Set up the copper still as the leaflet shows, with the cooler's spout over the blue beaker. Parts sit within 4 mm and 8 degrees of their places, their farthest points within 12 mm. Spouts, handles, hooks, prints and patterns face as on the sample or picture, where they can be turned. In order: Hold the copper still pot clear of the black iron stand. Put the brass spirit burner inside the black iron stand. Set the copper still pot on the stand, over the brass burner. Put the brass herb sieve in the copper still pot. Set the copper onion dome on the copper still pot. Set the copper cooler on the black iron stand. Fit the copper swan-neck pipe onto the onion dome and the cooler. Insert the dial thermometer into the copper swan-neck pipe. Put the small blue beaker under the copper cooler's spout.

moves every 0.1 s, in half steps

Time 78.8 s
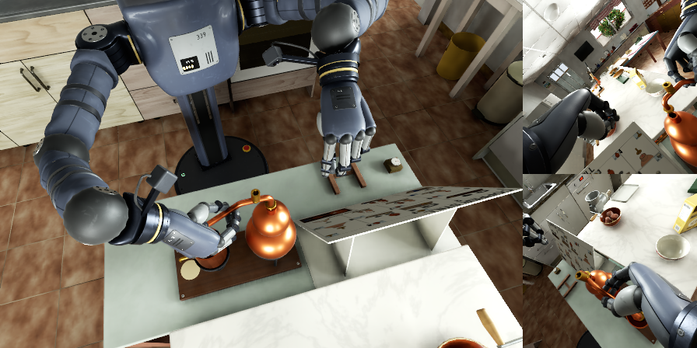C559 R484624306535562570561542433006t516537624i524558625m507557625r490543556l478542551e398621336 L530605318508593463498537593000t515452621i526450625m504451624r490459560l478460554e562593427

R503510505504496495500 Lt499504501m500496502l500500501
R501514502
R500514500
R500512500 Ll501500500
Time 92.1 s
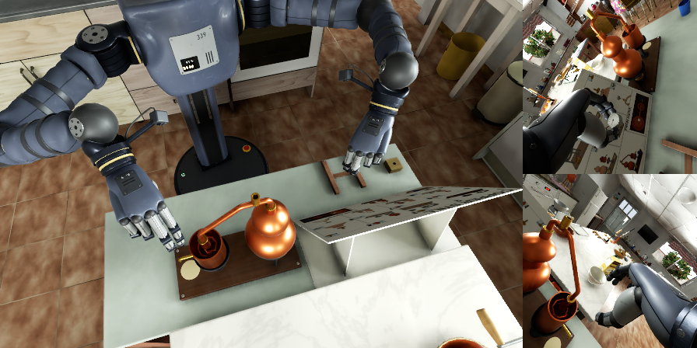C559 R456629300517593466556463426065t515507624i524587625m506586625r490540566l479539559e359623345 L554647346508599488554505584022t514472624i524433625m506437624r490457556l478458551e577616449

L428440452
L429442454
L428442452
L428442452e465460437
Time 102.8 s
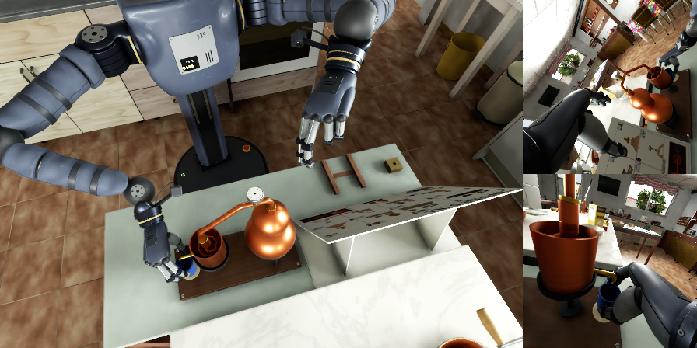C559 R449690298545586476499473404038t515520624i524573625m507573625r490542556l478541551e354626348 L527614336508593464555526579090t515506624i524401626m507401625r490460566l479461559e571603438

hold
R498506501
R497512499501500502500
R499514498
R500512500t502513498i499494499m499494499r500501500
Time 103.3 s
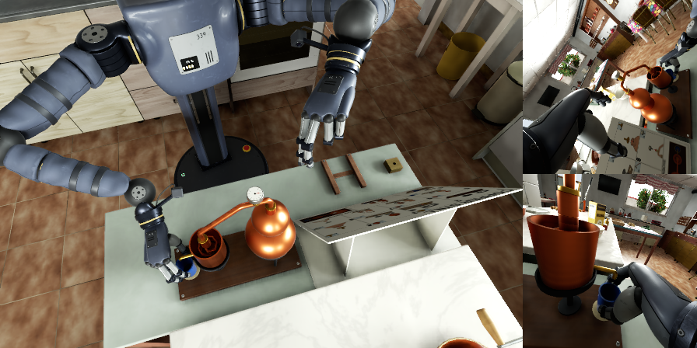C559 R449692298545586476500474403038t515520624i524573625m507573625r490542556l478541551e355627348 L527614336508593464555526579090t515506624i524401626m507401625r490460566l479461559e571603438

R500508500t501504500i500498500m500498500
Rt500499500i500501500m500501500r500499500
Rt499498500i500502500m500502500r500499500
Rt499497500i500503500m500504500
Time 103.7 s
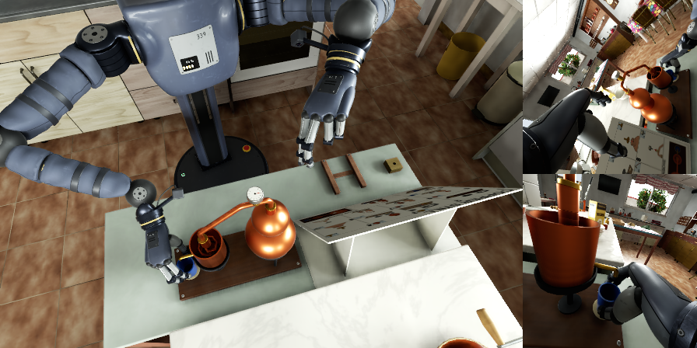C559 R449693298545586476499474403041t516518625i524575625m506574625r490542556l478541551e355627348 L527614336508593464555526579090t515506624i524401626m507401625r490460566l479461559e571603438

Rt499496500i500504500m500504500
Rt500493500i500507500m500507500r500500503l500500503
Rt500495500r500499504l500499503
Rr500499507l501498506
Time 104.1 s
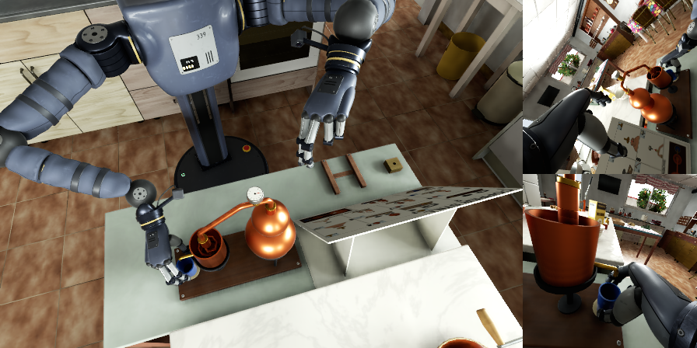C559 R449694298545586476499474403054t515512625i524581625m506581625r490541559l478541553e355627348 L527614336508593464555526579090t515506624i524401626m507401625r490460566l479461559e571603438

hold
Rr500500504l500500503
Ri499500500r500500502l500500502
Rr500500502
hold
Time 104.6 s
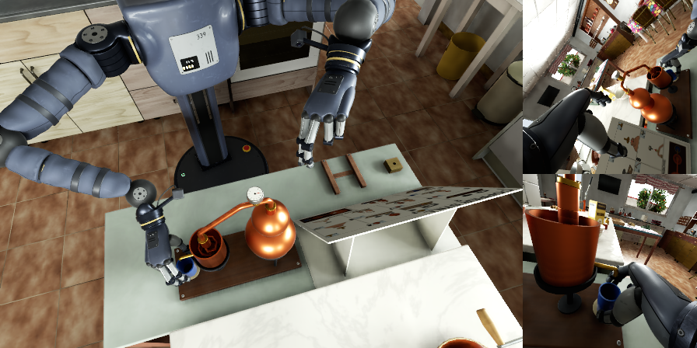C559 R449694298545586476499474403056t515511625i523582625m506582625r490540566l478539559e355627348 L527614336508593464555526579090t515506624i524401626m507401625r490460566l479461559e571603438

Rl501500501
R498498501
R494490501
R489478504t500496500i500504500m500505500
R472464512t500488500i500512500m500512500
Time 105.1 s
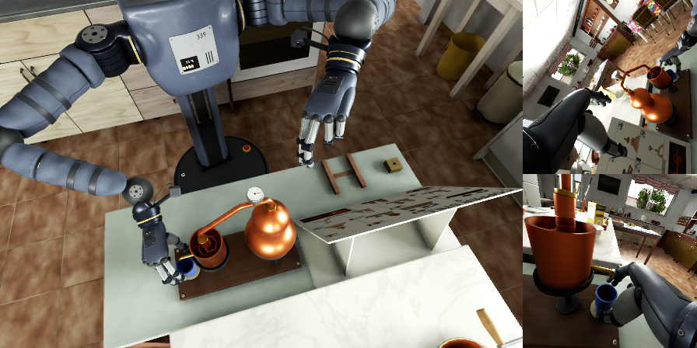C559 R447690299545586476500474403061t515509625i523585625m506585625r490541566l479539559e353626349 L527614336508593464555526579090t515506624i524401626m507401625r490460566l479461559e571603438

R455456522
R436460540e430478551
R425468558e420480566
R424468568e418492581
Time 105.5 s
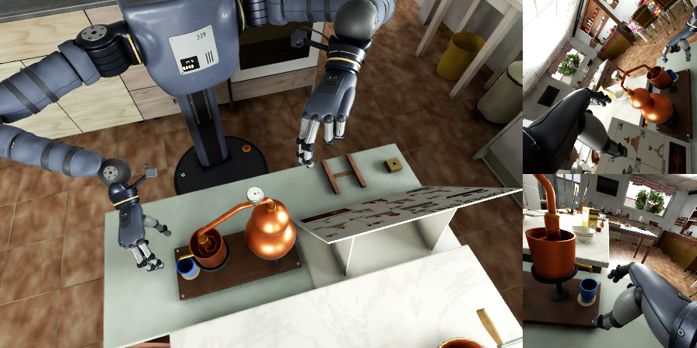C559 R433682308545586476499474404080t515499625i523594625m506594625r490541566l479539559e339622359 L527614336508593464555526579090t515506624i524401626m507401625r490460566l479461559e571603438

R433460560
R460442514
R490430467
R510440454
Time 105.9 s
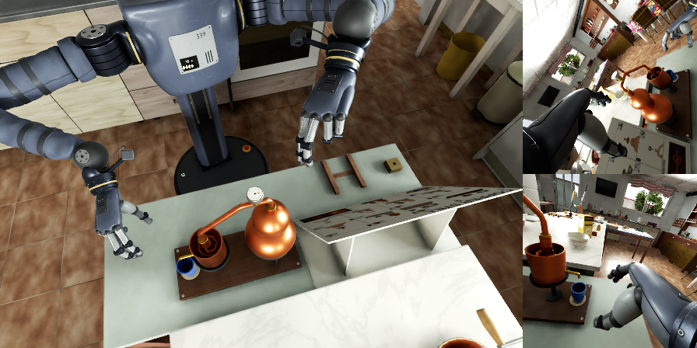C559 R426669309545586476499474404080t515499625i523594625m506594625r490541566l479539559e329621371 L527614336508593463555526579090t515506624i524401626m507401625r490460566l479461559e571603438

R516462465
R511492484
R503512501
R499512505
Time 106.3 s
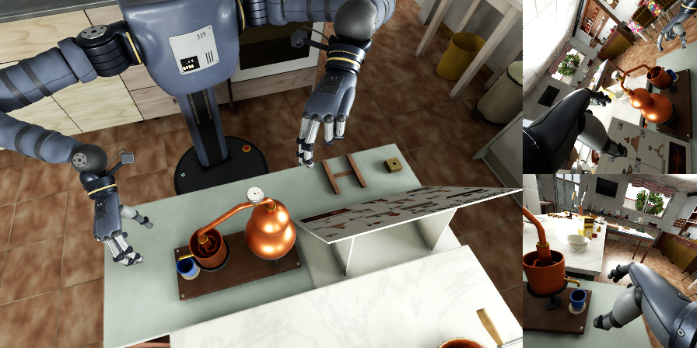C559 R428668307545586477500474403080t515499625i523594625m506594625r490541566l479539559e331620368 L527614336508593464555526579090t515506624i524401626m507401625r490460566l479461559e571603438

R499506503
hold
hold
hold
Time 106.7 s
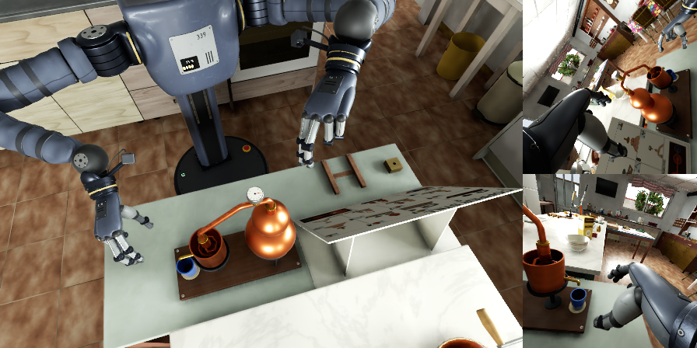C559 R428669307545586476499474403080t515499625i523594625m506594625r490541566l479539559e331620369 L527614336508593464555526579090t515506624i524401626m507401625r490460566l479461559e571603438

hold
hold
hold
hold
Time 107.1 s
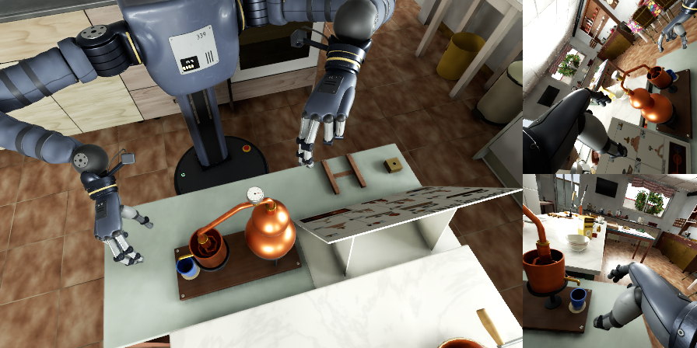C559 R428669307545586476499474403080t515499625i523594625m506594625r490541566l479539559e331620369 L527614336508593464555526579090t515506624i524401626m507401625r490460566l479461559e571603438

hold
hold
hold
hold
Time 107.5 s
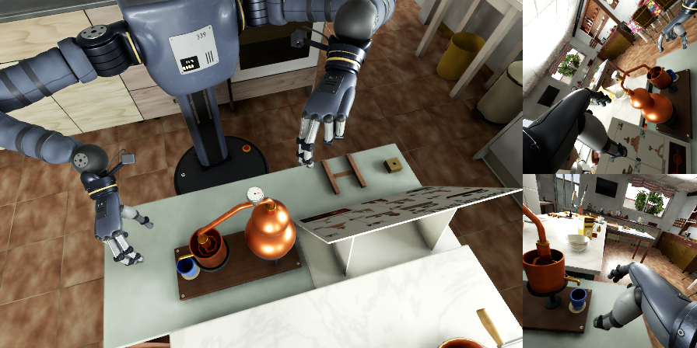C559 R428669307545586476499474403080t515499625i523594625m506594625r490541566l479539559e331620368 L527614336508593464555526579090t515506624i524401626m507401625r490460566l479461559e571603438

done
